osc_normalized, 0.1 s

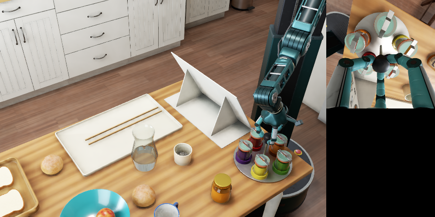R 457 -185 140, -1 0 -100, 53 -85 0, 32, tips 0 -24 151, 22 13 151, -21 12 151. Base. Camera 1503 -529 1155, -76 -5 -65, -7 100 0

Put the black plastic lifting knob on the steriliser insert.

[0.000, 0.000, 0.000, 0.001, 0.001, -0.327, 0.76, 0.000, 0.000, 0.000, 0.000, 0.000, 0.000, 0.000, 0.000, 0.000, 0.000, 0.000, 0.000]
